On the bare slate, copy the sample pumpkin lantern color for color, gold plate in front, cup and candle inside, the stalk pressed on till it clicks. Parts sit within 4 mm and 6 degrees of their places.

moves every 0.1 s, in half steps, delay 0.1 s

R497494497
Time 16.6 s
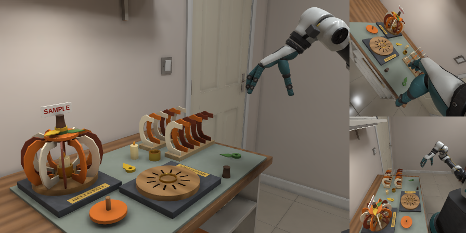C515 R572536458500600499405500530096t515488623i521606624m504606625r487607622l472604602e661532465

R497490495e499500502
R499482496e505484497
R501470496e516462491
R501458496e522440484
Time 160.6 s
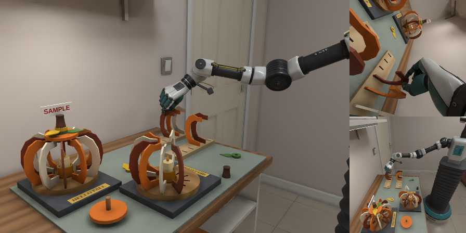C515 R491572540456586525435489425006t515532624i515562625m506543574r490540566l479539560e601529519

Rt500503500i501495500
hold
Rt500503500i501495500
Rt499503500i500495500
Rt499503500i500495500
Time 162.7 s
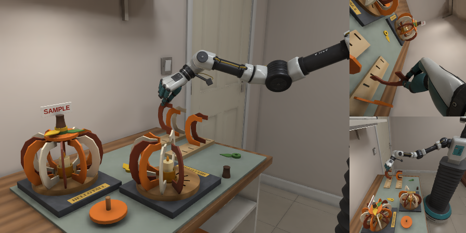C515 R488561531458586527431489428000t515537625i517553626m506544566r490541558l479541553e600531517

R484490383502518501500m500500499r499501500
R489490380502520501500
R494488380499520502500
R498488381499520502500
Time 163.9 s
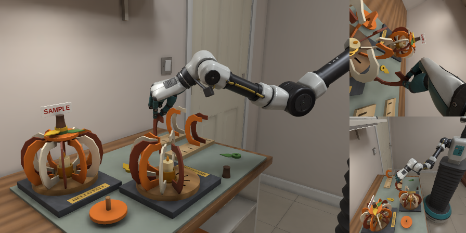C515 R486558466472587541409489460000t515537625i517553626m506544565r490542558l478541553e596542464

R514512439502510501500
R511508455
R508506469500504500500
R506500483
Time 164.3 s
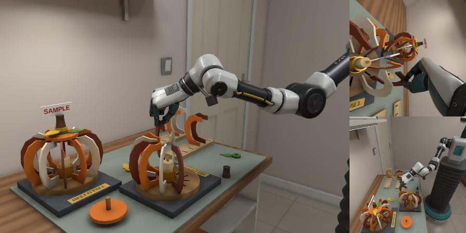C515 R488560453475586544406489466000t515537625i517553626m506544565r490542558l478541553e598542455

hold
hold
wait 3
R502498501
hold
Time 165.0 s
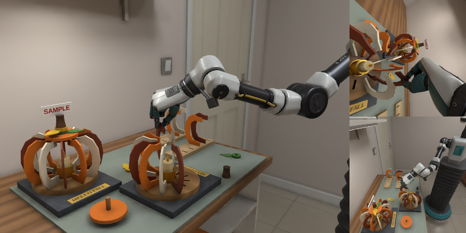C515 R489561451475586544406490467000t515537625i517553626m506544565r490542558l478541553e598541453

hold
hold
R504496495497502501500
R505496491497502503500
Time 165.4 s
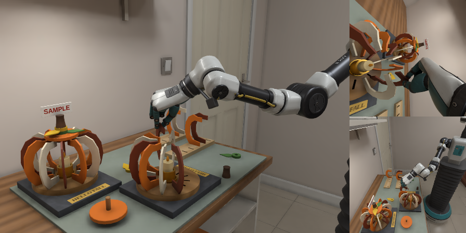C515 R488561451475586544406490467000t515537625i517553626m506544565r490542558l478541553e598541453

R504498489
R504498489499500504500
R503498492
R503500497
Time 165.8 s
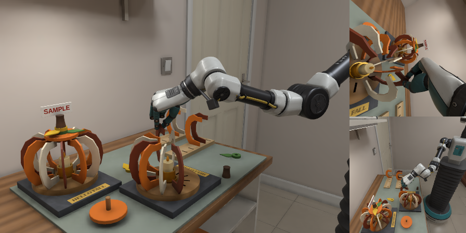C515 R489561450474587543406487468000t515537625i517553626m506544565r490542558l478541553e598542453

hold
Ri501494498
hold
hold
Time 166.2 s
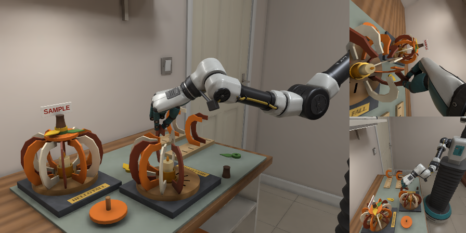C515 R488562450473586543406487468000t515537625i517553626m506544565r490542558l478541553e599542453

R505496497
R506496496
R506498496
hold
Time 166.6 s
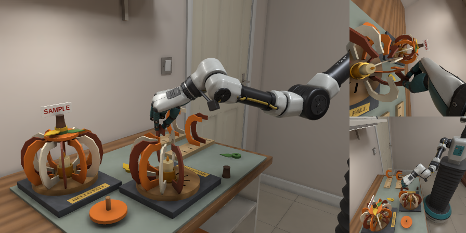C515 R489562449473586543406487468000t515537625i517553626m506544565r490542558l478541553e599542453

R503500499t502508497
R503502499
R503504499
R504502499
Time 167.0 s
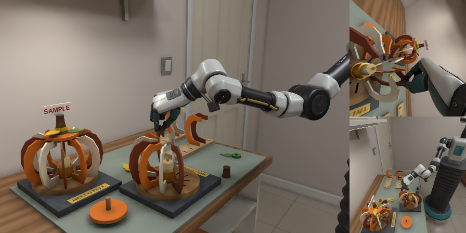C515 R489563449473586543406487468000t515538624i517553626m506544565r490542558l478541553e599542453

R504502499
R504504499
R503504499
hold
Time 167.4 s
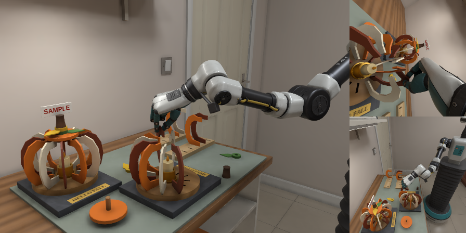C515 R489563449473586543406486468000t515539624i517554626m506544565r490542558l478541553e599543453

hold
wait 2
R504494499
R504490499
R504488499499498504500
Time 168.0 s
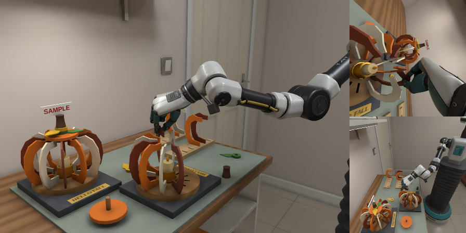C515 R489564449473586543406487468000t516539624i517554626m506544565r490542558l478541553e599543453

R504490501500496506500
R504496501500496506500
hold
hold
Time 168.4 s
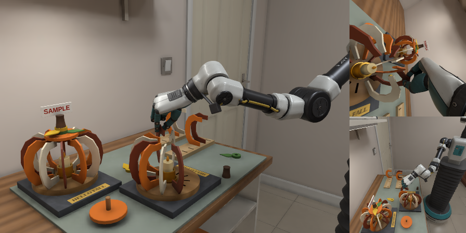C515 R489563449470586542407484466000t516538624i517554626m506544565r490542558l478541553e601544453

R504496501500498500500t501506498i501492497
R504496501500494500500
hold
R504498501
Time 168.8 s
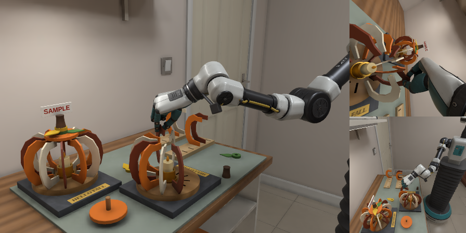C515 R489563450469586541408484465000t516538624i517553626m506544565r490542558l478541553e601545454

R503500499
R503502499
R503502499
R503502499
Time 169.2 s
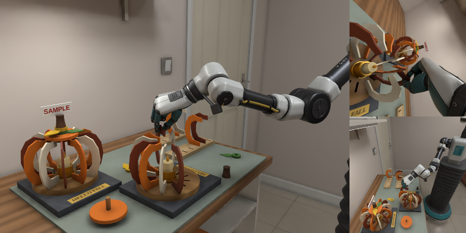C515 R489564450469586541408484464000t516538624i517553626m506544565r490542558l478541553e601545454

R504502499
R504504499
hold
hold
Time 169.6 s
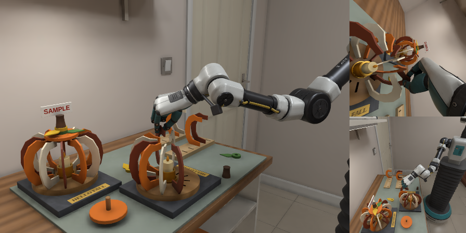C515 R489565450469586541408484464000t515538624i516554626m506544565r490542558l478541553e601546455

hold
hold
R503494499
R503490499
R501488496504502495500
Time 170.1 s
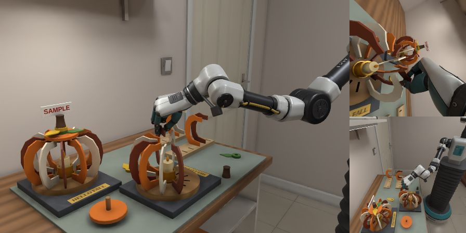C515 R489565450469586541408484464000t516538624i517553626m506544565r490542558l478541553e601546455

R500490494507502492500
hold
R501496496503500497500
hold
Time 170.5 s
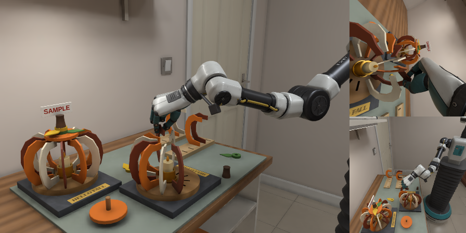C515 R489564449472586544407488464000t516538624i517553626m506544565r490542558l478541553e599543453

hold
hold
R503498499
R501500498
R501500498
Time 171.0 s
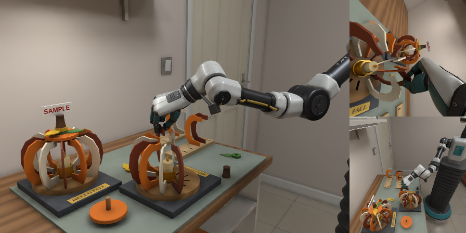C515 R489564449473586544407489464000t516538624i517553626m506544565r490542558l478541553e599543453

R501500498
R503500499
R503502499t500506498
hold
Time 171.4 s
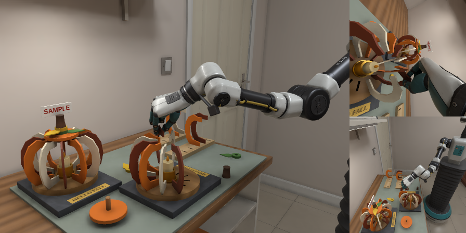C515 R488565449473586544407489464000t516538624i517553626m506544565r490542558l478541553e599543453

R504500499
hold
hold
R503496499
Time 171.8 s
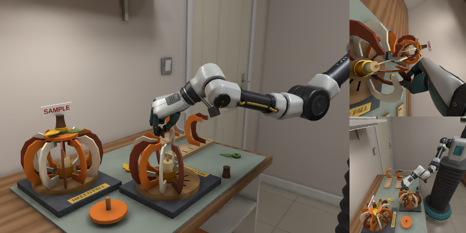C515 R489566449473586544407489464000t515538624i517553626m506544565r490542558l478541553e599543453

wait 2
R505500497
R508506496
R508510496
R505510497
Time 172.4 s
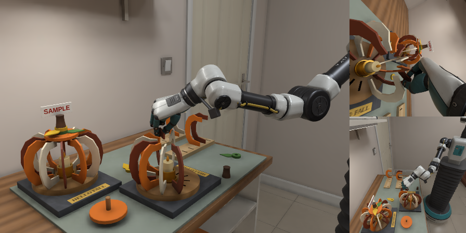C515 R489567449473586544407489464000t515538624i517553626m506544565r490542558l478541553e600543453

R503506499
R503504499t500505499i501494499
Rt500502500i500498500
Rt500499500i500501500
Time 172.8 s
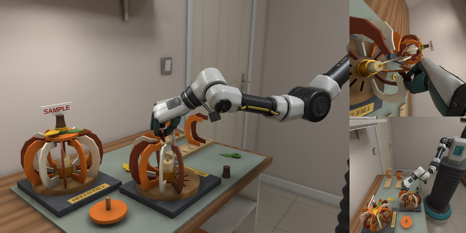C515 R489569449473586544407489464000t515538624i517554626m506544565r490542558l478541553e600544453

Rt501497500i500503500
Rt501495499i500505499
Rt500494500i498514500m500499504r500499503l500500502
Rt500494500i498512499m500500506r500498503l500500503
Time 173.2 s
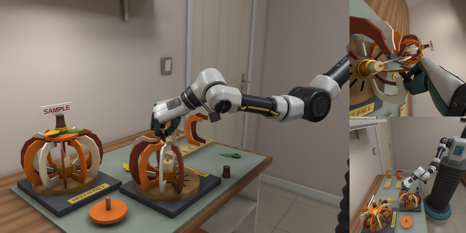C515 R489569449473586544407489464001t515534624i517555626m506544565r490542559l478541553e600544453

Ri499505499m500499506r501498504l500499503
R504494499t500495501m500500505r500499503l500500503
R504490499i500497500r500500502
R505482497m500500502r500500502l500500502
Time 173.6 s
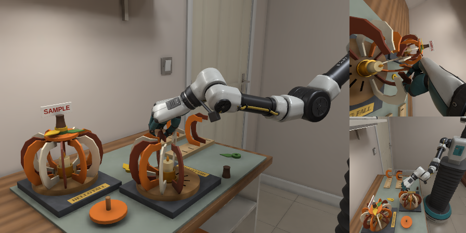C515 R489569449473586544407489464008t515530624i515563625m506543572r490540563l478540557e600544453

R505468497t500497500r500500502
R504456499m500500501
R503446505498498499500t500503500r500501502l501499502
R503444516496496499500t500505500l501500501
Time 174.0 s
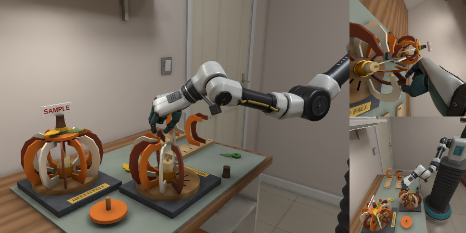C515 R489563449473586544407489464011t515527624i515562625m507543574r490540565l478540558e600543453

R504458537491494495500l501500501
R507476561484490492500
R512492584479484489500l500499500
R514498596475482485500
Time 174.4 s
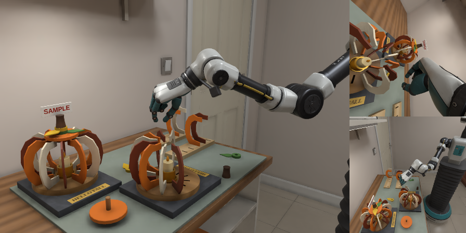C515 R490557457474590536409489460006t515532624i515562625m507543574r490540566l479540560e597543458

R519502601476480484500
R523502603476480484500
R529502603477478482500
R533502602477478482500
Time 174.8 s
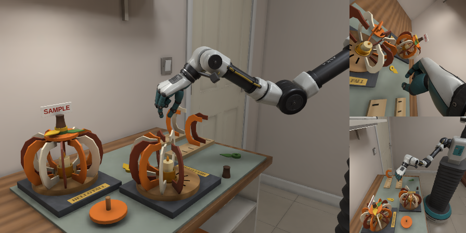C515 R493558476480596518414491450006t515532625i515562625m507543574r490540566l479539559e596544480

R539500604475478479500
R545502606475480479500
R552500610475480479500
R557502606477482480500
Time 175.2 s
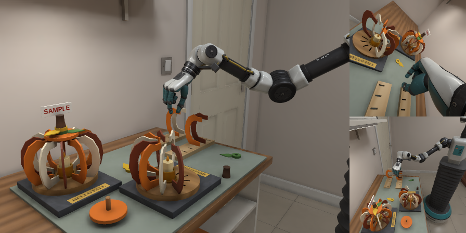C515 R501560496491600501421494439006t515532625i515562625m507543574r490540566l479539559e598538505

R557500593480484483500
R555500580482486484500
R549500563485488487500
R539500547489492490500
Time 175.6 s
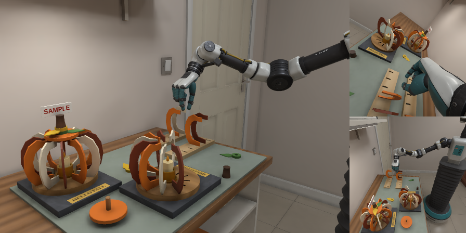C515 R512560513503599488427494431006t515532625i515562625m507543574r490540566l479539559e603530522

R528500530494494494500
R519500519
R510498508499498497500
R506498502
